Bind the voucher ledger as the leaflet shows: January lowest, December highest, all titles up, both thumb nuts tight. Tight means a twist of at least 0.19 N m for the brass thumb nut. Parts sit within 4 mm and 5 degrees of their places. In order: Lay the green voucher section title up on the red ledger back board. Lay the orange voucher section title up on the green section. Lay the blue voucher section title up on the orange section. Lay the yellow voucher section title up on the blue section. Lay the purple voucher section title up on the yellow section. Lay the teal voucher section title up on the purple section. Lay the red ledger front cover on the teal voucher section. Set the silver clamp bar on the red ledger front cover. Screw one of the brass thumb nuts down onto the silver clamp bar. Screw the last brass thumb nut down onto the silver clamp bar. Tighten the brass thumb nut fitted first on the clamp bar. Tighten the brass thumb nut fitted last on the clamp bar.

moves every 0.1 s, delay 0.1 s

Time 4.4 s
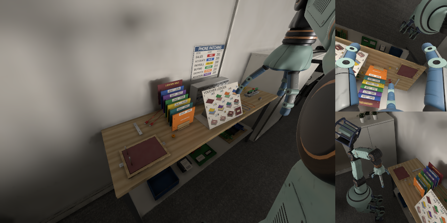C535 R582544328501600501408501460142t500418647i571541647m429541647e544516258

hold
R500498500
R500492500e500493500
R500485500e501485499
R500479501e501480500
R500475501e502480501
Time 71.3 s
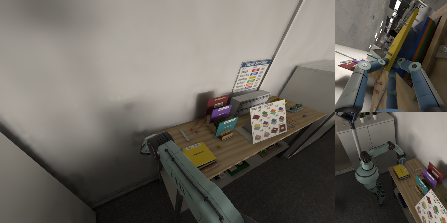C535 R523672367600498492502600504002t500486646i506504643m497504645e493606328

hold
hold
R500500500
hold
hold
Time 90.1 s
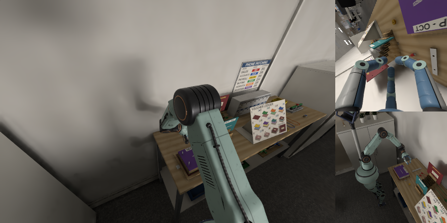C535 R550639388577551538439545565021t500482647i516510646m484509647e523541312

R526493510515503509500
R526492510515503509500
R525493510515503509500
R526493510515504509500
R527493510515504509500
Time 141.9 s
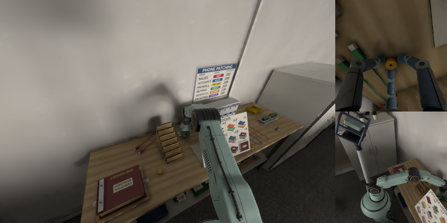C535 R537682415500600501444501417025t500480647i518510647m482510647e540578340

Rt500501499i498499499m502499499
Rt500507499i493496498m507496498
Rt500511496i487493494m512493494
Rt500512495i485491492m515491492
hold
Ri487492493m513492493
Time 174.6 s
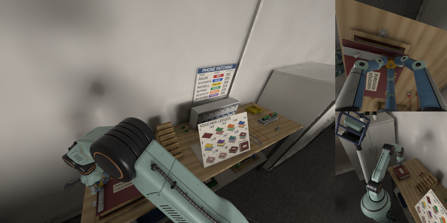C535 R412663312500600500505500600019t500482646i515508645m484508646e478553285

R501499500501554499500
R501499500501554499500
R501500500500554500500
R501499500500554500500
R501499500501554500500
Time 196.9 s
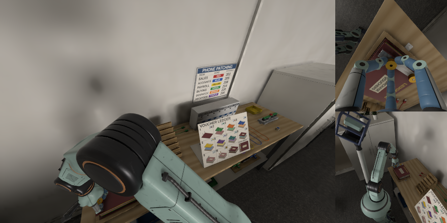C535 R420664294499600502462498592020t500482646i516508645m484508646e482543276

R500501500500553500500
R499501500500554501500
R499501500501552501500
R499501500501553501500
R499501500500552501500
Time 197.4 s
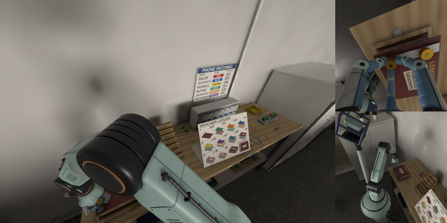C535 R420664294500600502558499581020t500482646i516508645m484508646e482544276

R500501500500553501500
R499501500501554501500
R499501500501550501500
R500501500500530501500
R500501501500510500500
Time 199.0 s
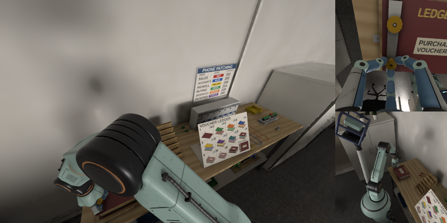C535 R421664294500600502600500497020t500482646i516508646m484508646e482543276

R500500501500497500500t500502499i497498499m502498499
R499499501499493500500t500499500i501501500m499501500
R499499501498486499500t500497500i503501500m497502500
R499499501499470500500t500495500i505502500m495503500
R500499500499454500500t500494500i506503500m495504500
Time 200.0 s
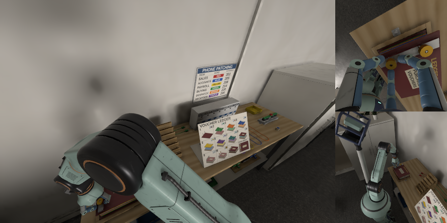C535 R420663294500600500530500595036t500475646i523513646m477513646e482544276

R500500500500447500500
R500500500500447501500
R500500500499446500500
R500500500499446500500
R500500500500446500500
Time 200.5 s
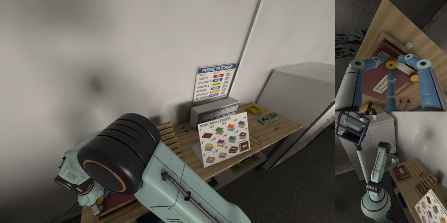C535 R420663294500600500434500575036t500475646i523513646m477513646e482544276

R500500500500446500500
R500500500499447500500
R500500500499447500500
R500500500500447500500
R500500500500447500500
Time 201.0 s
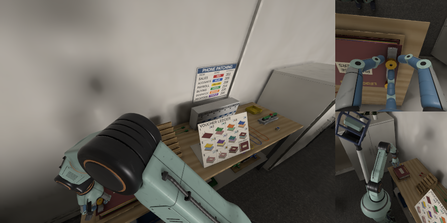C535 R420663294500600500402500483036t500475646i523513646m477513646e482544276

R500500500500445500500
R500500500499447500500
R500500500499446500500
R500500500500445500500
R500500500500446500500
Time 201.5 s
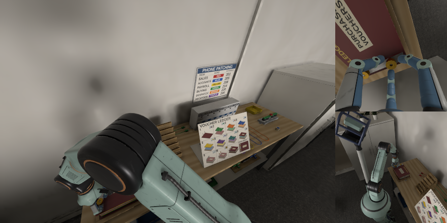C535 R420663294500600500464500407036t500475646i523513646m477513646e482544276

R500500500500445500500
R500500500499447500500
R500500500499446500500
R500500500500446501500
R500500500500445501500
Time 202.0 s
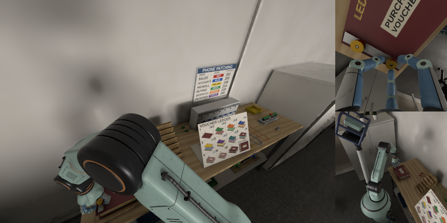C535 R420663294500600500562500422036t500475646i523513646m477513646e483544276

R500500500500450500500
R500500500500470500500
R500500500500489500500
hold
hold
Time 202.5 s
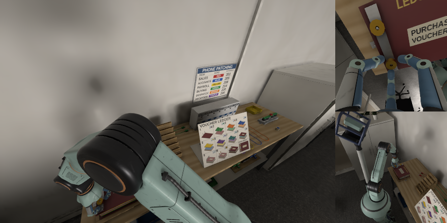C535 R420663294500600501592500460036t500475646i523513646m477513646e482544276

Rt500511500i491495500m510494500
R500500500500501500500
R500500500500502500500t500510500i490494500m510495500
R500500499500504500500t500502498i498499498m503499498
R501501499500507500500t500507495i491495494m510494493
R501501500500514500500t500513492i483491489m516490488
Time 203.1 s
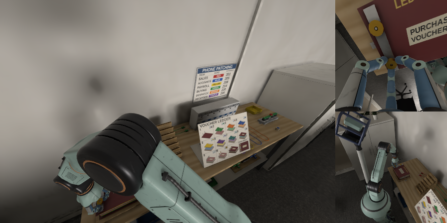C535 R420663294500600501589500454021t500481646i517509646m485509646e482544276

R500500500500530500500t500510495i488495494m510493493
R500499500500546500500t500509496
R500499500500553500500i488496494m510492494
R500499500500554500500t500511495i486495493m513491493
R500499499500554500500t500513493i484493491m515490491
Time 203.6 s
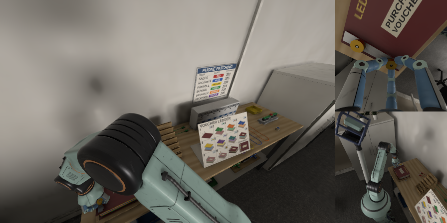C535 R420664294500600500527500404019t500482646i516508645m485509645e483544276

R500499499500555500500m516489490
R500499500500555499500i483493491
R500499500501554499500
R500499499501553500500
R499499499500554500500
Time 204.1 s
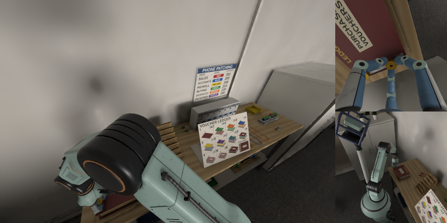C535 R421664294500600500431500428019t500483645i515508645m485509645e482544276

R499499500500554500500
R500499500501554500500
R500499500501555500500
R500499500500555500500m515489491
R500499500500554500500
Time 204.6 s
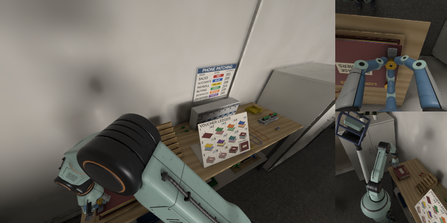C535 R420664294500600500403500523019t500482645i515508645m485509645e482544276

R500499500500554500500
R500499500500555500500
R500499500501555500500
R500499500501554500500
R500499500500553500500
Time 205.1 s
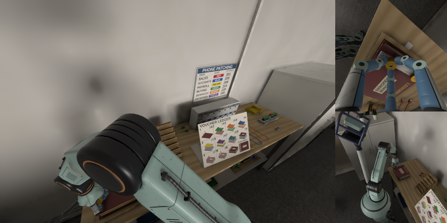C535 R420664294500600500470500595019t500483645i515508645m484508645e482544276

R500499500500555500500
R500499500500554500500
R501499500501554500500
R501499500501555500500
R500499500500555500500
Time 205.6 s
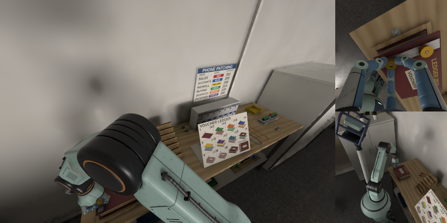C535 R420664294500600500567500574019t500483645i515508645m484508645e482544276

R500499500500554500500i484494491m515488490
R500499500500555500500
R500499499500550500500
R500499499500531499500
hold
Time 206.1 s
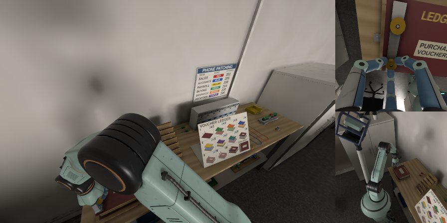C535 R420664294500600500600500494019t500483645i515509645m484508645e482544276

hold
hold
R500499499501499500500t500507497i492497496m508494495
R500499499501497500500t500501500i499500500m501500500
R501498499500492501500t500498500i502501500m498501500
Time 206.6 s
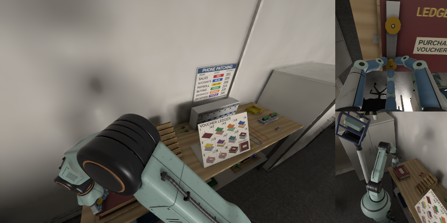C535 R420664294500600501600500495020t500482646i516509645m484509646e482544276

R501497499500486501500t500496500i503502500m496502500
R501498499500470500500
R500499499500454500500i502501500
R500500500500447500500t500498500i502501500m498502500
R500500500500447500500t500497501i502501501m498502501
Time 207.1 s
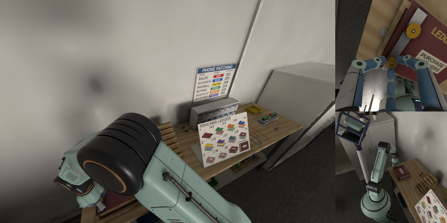C535 R421663294500600501583500556029t500478646i519511645m480511646e483543276

R500500500499446500500
R500500500499445500500i502501501
R500500501500446500500t500499500
R500500501500446500500t500499500i502501500m499501500
R500500500500445500500t500499500
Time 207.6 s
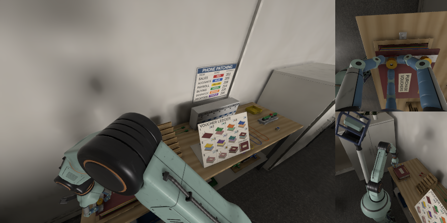C535 R420663294500600500493500600034t500475646i521512646m478512646e483543276

R500500500500446500500
R500500500500447500500
R500500500500446500500
R500500500500446500500
R500500500500447499500
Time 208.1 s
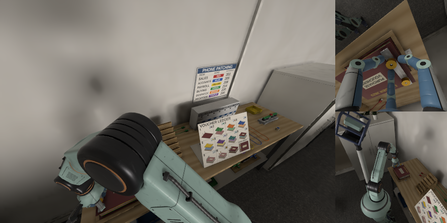C535 R421663294499600501411499545036t500474646i522513646m478513646e483543276

R500500500500447499500
R500500500499445500500
R500500500499445500500
R500500500500446500500
R500500500500447500500
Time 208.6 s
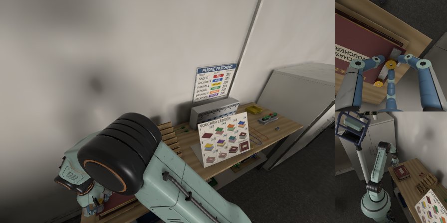C535 R421663294500600500415500447036t500474646i522513646m478513646e483543276

R500500500500446500500
R500500500500447500500
R500500500500446500500
R500500500500445500500
R500500500500446500500
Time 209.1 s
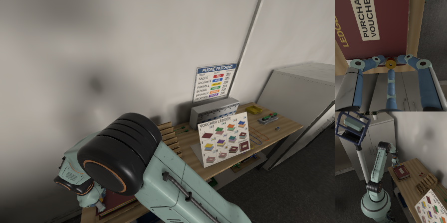C535 R421663294500600500503500400036t500474646i522513646m478513646e483543276

R500500500500446500500
R500500500500446500500
R500500500500447500500
R500500500499450500500
R500500500499469500500
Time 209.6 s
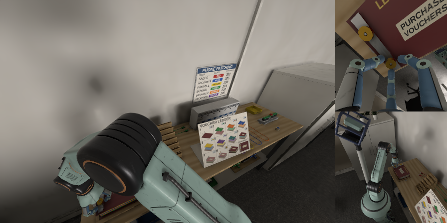C535 R420663294500600500586500449036t500474646i522513646m478513646e483543276

hold
hold
hold
Rt500511500i491495500m510494500
R499500501500501500500t500512500
R499500501500502500500i491495500m509495500
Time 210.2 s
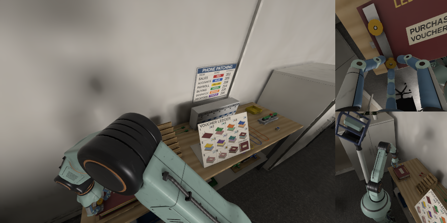C535 R420663294500600500590500457022t500482647i517510647m483510647e483543276

R500500500500503500500t500502498i496498498m504498497
R501500500501507500500t500508495i489493493m512493492
R500501500501514500500t500514491i482489488m518489487
R500500500500531500500t500515492
R500499501500546500500i483491490m517489490
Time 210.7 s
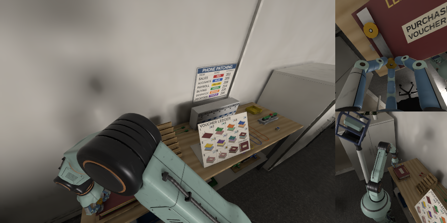C535 R420663294500600501575500434019t500483646i516508646m485509645e483543276

R500499501500553500500t500512494i485492491m514490492
R500499500500554500500t500514493i483491490m516489490
R500499500500554500500
R500499500500555500500
R500499500501554500500
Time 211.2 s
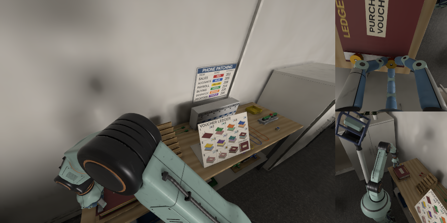C535 R420663294500600500482500402019t500483646i516509646m485509646e483544276

R500499500501554500500
R500499500500553500500
R500499500500555500500
R500499500500554500500
R500499500500554500500
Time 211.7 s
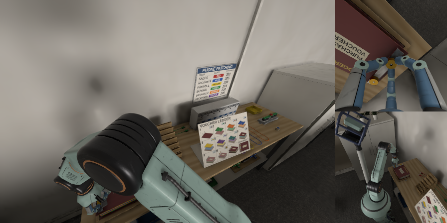C535 R420663294500600500406500465019t500483646i515509646m485509645e483544276

R500499500500554500500
R500499500500554500500
R500499500501554500500
R500499500501553500500
R500499500500553500500
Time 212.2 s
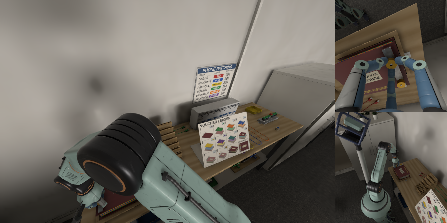C535 R420663294500600501422500563019t500483646i515509645m485509645e482544276

R500499500500554501500
R500500500501554500500m516488490
R499499500500555500500
R499499500500555500500
R500500500501554500500
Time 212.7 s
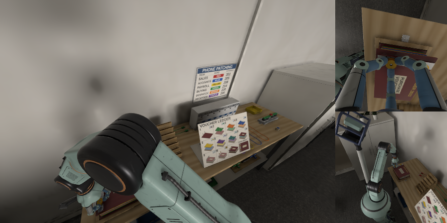C535 R420663294500600500514500599019t500483646i515509645m484508646e482544276

R500500500501555500500
R500499500500555500500
R500499500500554500500
R500500500501555500500
R500500500501554500500
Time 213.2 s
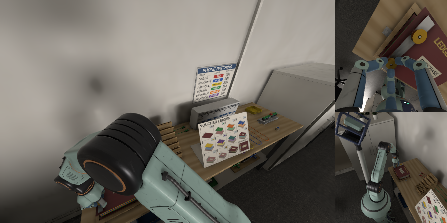C535 R420663294500600500592500538019t500483646i515509645m484508646e482544276

R500499500500551500500i484489490m517489490
R500499500500532500500
hold
hold
hold
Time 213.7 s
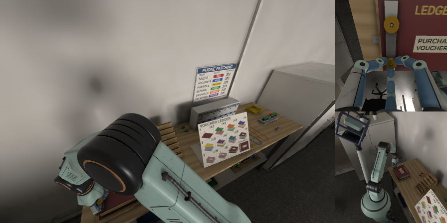C535 R420664294500600500600500490019t500483646i515509645m484508646e482544276

R500500501500500500500t500512494i487491492m514491492
Rt500509496i489493494m511493494
R500499501t500510495m512492493
Rt500512494i486491492m514491492
Rm515490491
Rt500514493i484490490m517489490
hold
Rt500511495i488492493m513491493
R500499501500499500500t500504498i496497498m504497498
R500499501500497500500t500499500i501501500m499501500
R499500501500493500500t500497500i503502500m497502500
R499500501500486500500t500495500i504502500m496502500
